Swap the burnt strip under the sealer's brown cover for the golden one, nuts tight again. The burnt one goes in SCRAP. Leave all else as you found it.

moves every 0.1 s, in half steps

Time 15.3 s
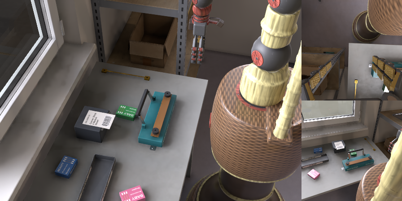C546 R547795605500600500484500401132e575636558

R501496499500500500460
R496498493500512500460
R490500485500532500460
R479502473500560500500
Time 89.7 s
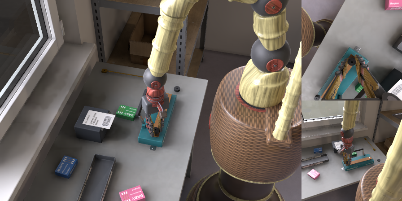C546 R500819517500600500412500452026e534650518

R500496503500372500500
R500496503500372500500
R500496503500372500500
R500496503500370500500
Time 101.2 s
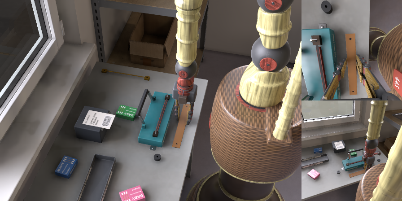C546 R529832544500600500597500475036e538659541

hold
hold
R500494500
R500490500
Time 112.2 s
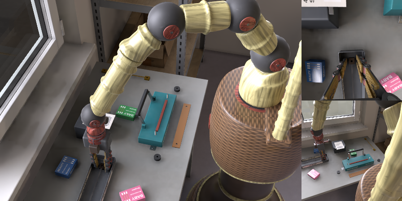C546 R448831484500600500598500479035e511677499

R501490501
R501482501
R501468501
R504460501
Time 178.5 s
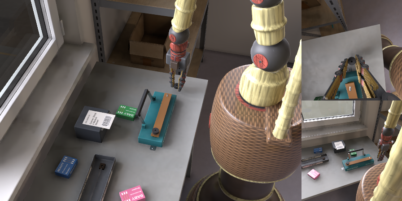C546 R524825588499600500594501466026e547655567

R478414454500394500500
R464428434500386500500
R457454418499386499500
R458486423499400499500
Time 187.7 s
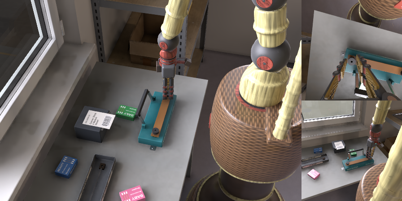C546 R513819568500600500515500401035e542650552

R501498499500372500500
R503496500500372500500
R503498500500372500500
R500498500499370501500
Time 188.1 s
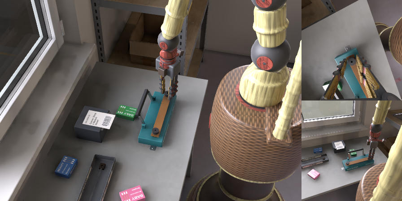C546 R513819568500600500586500449035e542650552

R501498499499370501500
R501496499500376500500
R501496499500398500500
R501496499500428500500
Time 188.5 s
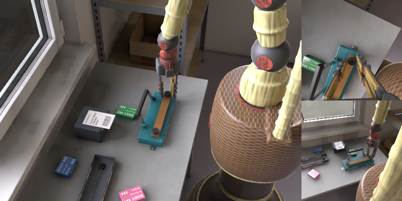C546 R513819568500600500597500524035e542650552

R503498500500462500500
hold
R501498499500498500500
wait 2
R501496501500502500487
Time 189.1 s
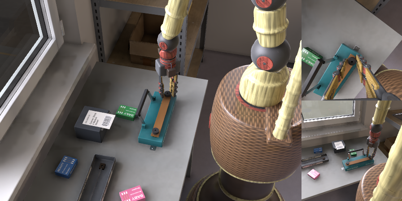C546 R513819568500600500594500535035e542650552

R501496501500508500500
R503496500500528500500
R501498499500550500500
R501498499501582501500
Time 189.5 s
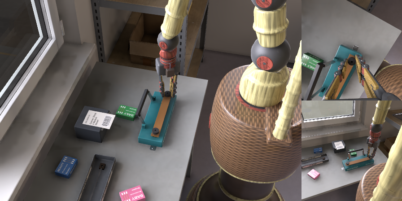C546 R513819568500600500598500518026e542650552

R503498500500610500500
R503498500500626500500
R503498500500628500500
R503498500500628500500
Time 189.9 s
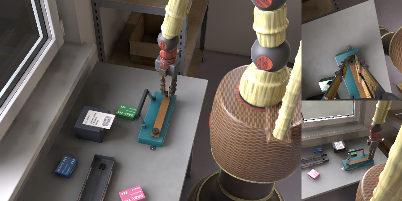C546 R513819568500600500581500442026e542650552

R503498500500630500500
R503498500500630500500
R501498499500628500500
R501498499500628500500
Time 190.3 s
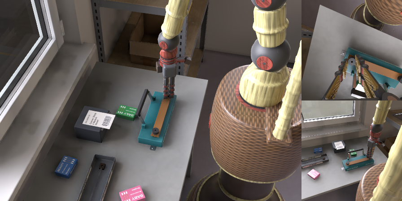C546 R513819568500600500506500400026e542650552

R501498499500628500500
R501498499500630500500
R501498499500630500500
R501498499500630500500
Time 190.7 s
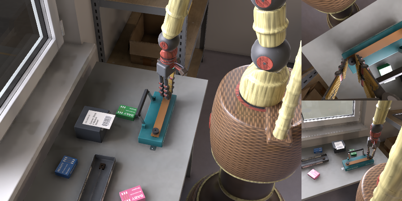C546 R513819568500600500426500433026e542650552

R501498499500628500500
R501498499500628500500
R501498499500630500500
R501498499500630500500
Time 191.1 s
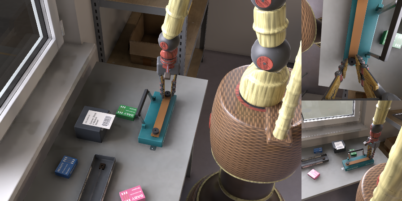C546 R513819568500600500401500515026e542650552

R501498499500628500500
R501498499500628500500
R500498500500630500500
R500498500500630500500
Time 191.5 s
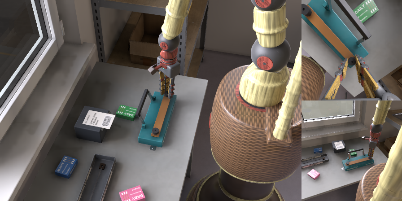C546 R513819568500600500449499586026e541650552

R500498500500624500500
R500498500500602500500
R500498500500574500500
R500498500500540500500
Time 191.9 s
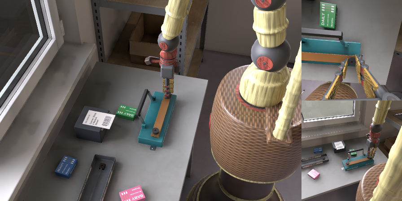C546 R513819568500600500518500598026e541650552

hold
hold
hold
R500498500500496500510
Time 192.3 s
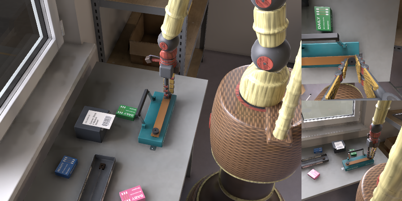C546 R513819568500600500524500597026e541650552

R500498500500490500508
R500498500500472500500
R500498500499450501500
R501498501499416501500
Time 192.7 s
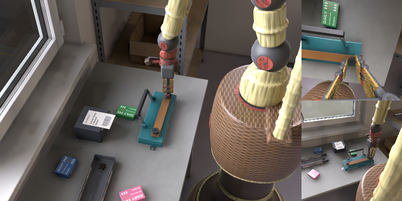C546 R513819568500600500501500600026e541650552

R501498501499388501500
R500498500500372500500
R504498499500370500500
R504496499500370500500
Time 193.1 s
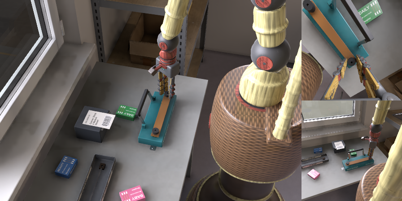C546 R513819568500600500425500566034e541650552

R504496499499372501500
R503496500499372501500
R501498501500372500500
R501498501500370500500
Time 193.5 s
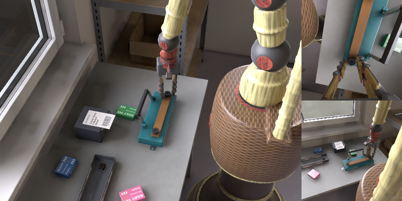C546 R513819568500600500401500484034e542650552

R501498499500370500500
R501498499500372500500
R501496499500372500500
R500496500500372500500
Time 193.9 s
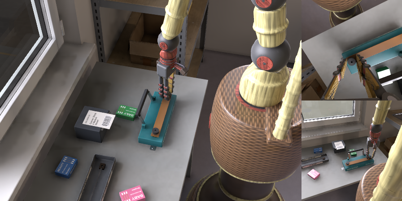C546 R513819568500600500450500413034e542650552

R501496501499370501500
R501498501499370501500
R503498500500370500500
R501498499500372500500
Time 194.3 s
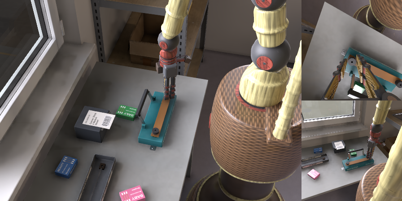C546 R513819568500600500537500407034e542650552

R500498497500372500500
R501498499500372500500
R501496499500370500500
R501496499499370501500
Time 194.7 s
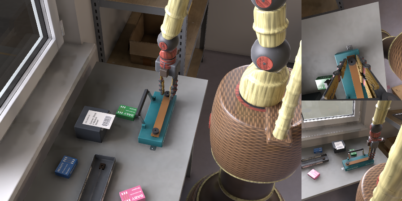C546 R513819568500600500595500470034e542650552

R500496500499376501500
R503498500500400500500
R503498500501428501500
R501498499501460501500
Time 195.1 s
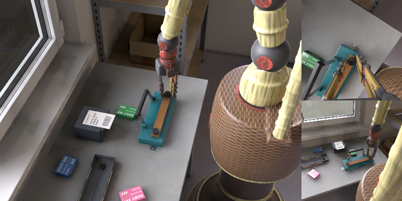C546 R513819568500600500595500532034e542650552

hold
hold
hold
R503496500500504500487
R503496500500510500500
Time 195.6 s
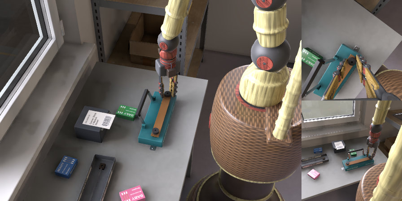C546 R513819568500600501594500534034e542650552

R501496499500526500500
R501498499500548500500
R501498499500582500500
R503498500500610500500
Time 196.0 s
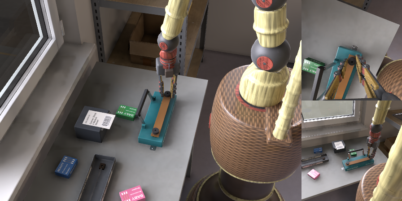C546 R513819568500600500600500503027e542650552

R501498501500626500500
R503498500500628500500
R503498500500630500500
R503498500500630500500
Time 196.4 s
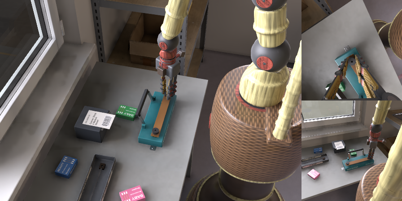C546 R513819568500600500566500425026e542650552

R503498500500630500500
R503498500500628500500
R504498499500628500500
R504498499500628500500
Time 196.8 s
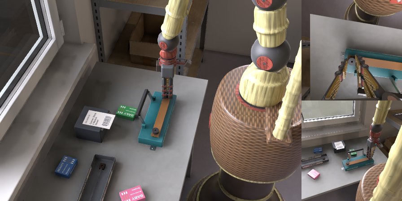C546 R513819568500600500484500401026e542650552

R504498499500628500500
R503498497500630500500
R503498497500630500500
R503498497500628500500
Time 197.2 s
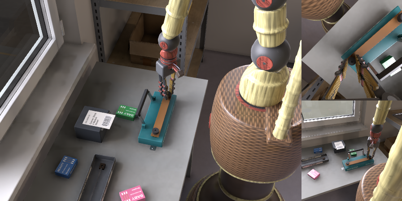C546 R513819568499600500413499451026e542650552

R501498499499628499500
R501498499499628499500
R500498497501630499500
R500498497501630499500
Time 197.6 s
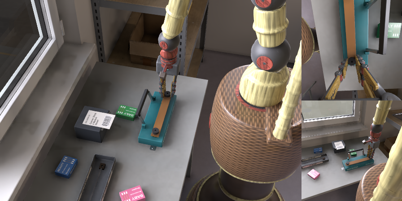C546 R513819568500600500407500536026e541650552

R500498497500628500500
R501498499499628501500
R500498500500628500500
R500498500500624500500
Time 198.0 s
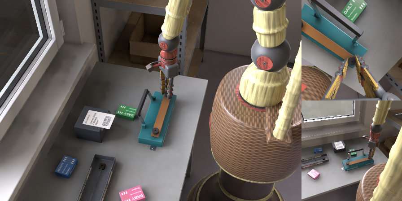C546 R513819568500600500469500595026e541650552

R500498500500602500500
R500498500500574500500
R500498500500540500500
hold
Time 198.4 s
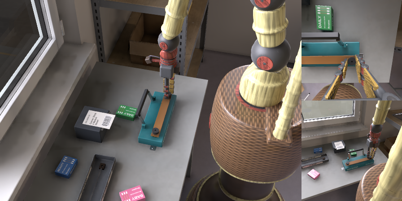C546 R513819568500600500523500597026e541650552

hold
hold
R500498500500496500510
R500498500500490500508
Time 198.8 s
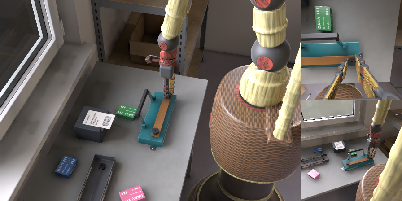C546 R513819568500600500523500597026e541650552

R500498500500474500500
R500498500500450500500
R500498500500416500500
R503498500500390500500
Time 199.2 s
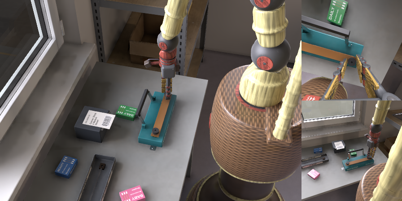C546 R513819568500600500481500598034e541650552

R504496499499376501500
R504496499499372501500
R503496500499370501500
R503498500500370500500
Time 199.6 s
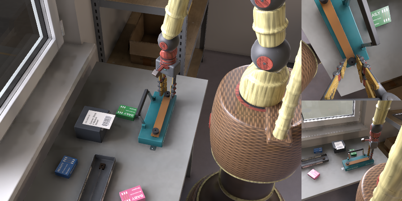C546 R513819568500600500412500548034e541650552

R503498500500370500500
R503498500500372500500
R501496501499372501500
R501496501499372501500
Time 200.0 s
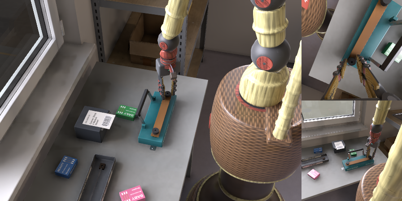C546 R513819568500600500407500463034e541650552

R500496500500370500500
R501498499500370500500
R501498499500370500500
R501498499499372501500
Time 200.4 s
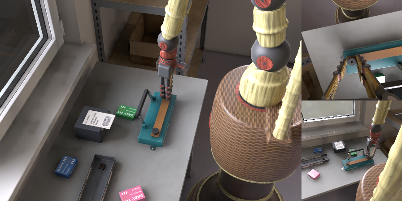C546 R513819568500600500471500404034e541650552

R500496500499372501500
R500496500500372500500
R501498499501372501500
R501498499501370501500
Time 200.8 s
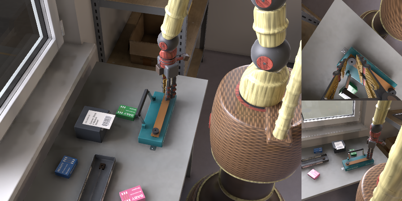C546 R513819568500600500556500417034e541650552

R503498500500370500500
R500496500500372500500
R501498499499372501500
R501496499499376501500
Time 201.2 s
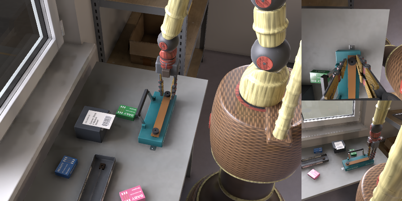C546 R513819568500600500600500491034e541650552

R503496500500398500500
R501496499500428500500
R501498499500460500500
hold
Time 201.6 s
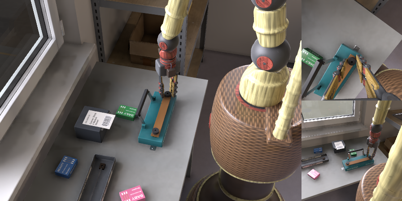C546 R513819568500600500594500535034e542650552

hold
hold
R503498500500504500487
R503498500500510500500
R503498500500526500500
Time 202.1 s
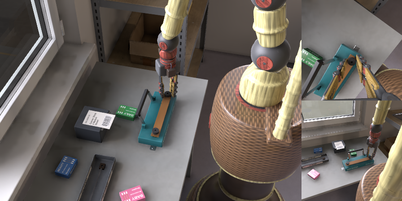C546 R513819568500600500595500532034e541650552

R501496499500548500500
R501496499500582500500
R501496499500610500500
R503498500500626500500
